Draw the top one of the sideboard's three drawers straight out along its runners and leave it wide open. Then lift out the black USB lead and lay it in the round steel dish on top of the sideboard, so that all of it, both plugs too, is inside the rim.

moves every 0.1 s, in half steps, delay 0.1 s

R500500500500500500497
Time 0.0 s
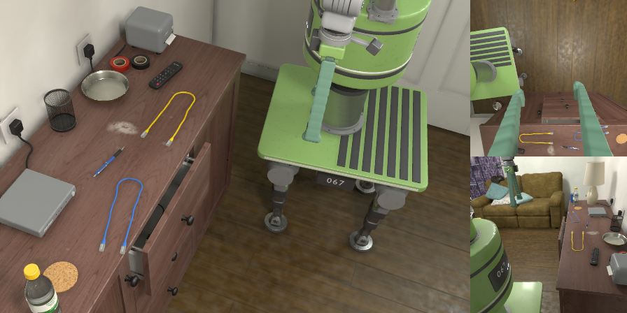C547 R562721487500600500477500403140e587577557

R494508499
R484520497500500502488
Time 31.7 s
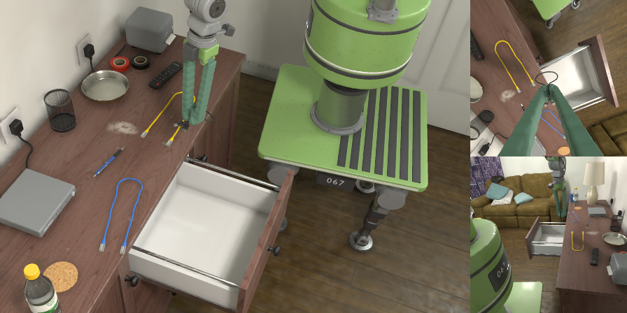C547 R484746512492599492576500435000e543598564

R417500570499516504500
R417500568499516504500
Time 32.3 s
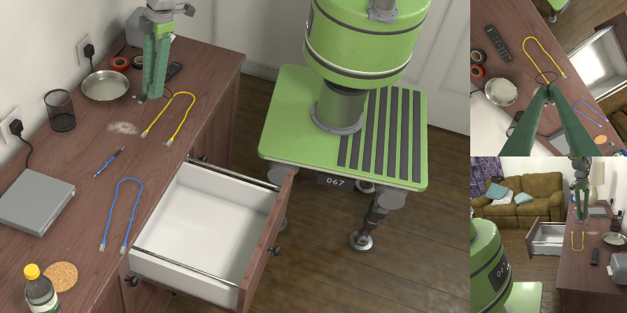C547 R456747534489599491562500422000e530604577

R415500569501516504500
R415500567499516504500
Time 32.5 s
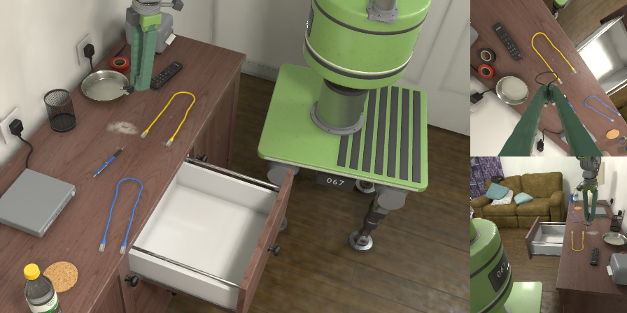C547 R444747544488599492556500417000e526607581

R417504568499516504500
R420512566499516504500
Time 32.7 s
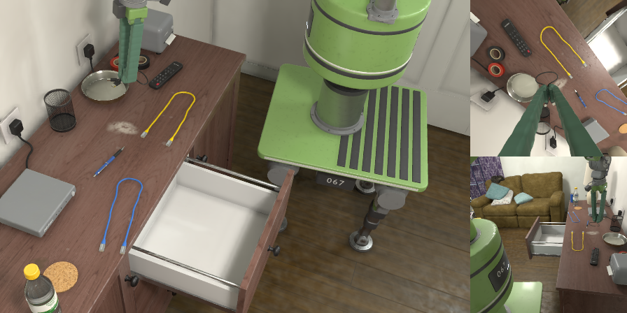C547 R437746549487599492553500415000e522612585

R425530559499514504500
R435546551499514504500
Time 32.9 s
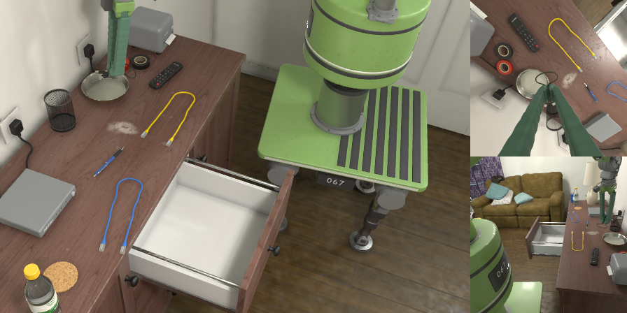C547 R428748556486599492548500412000e517618588

R450560540499510504500
R465564529500506502500
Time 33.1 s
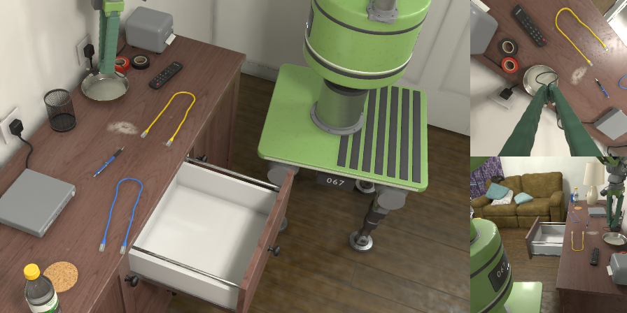C547 R421754562485599493543500410000e513626590

R478552516502504502500
R488534510
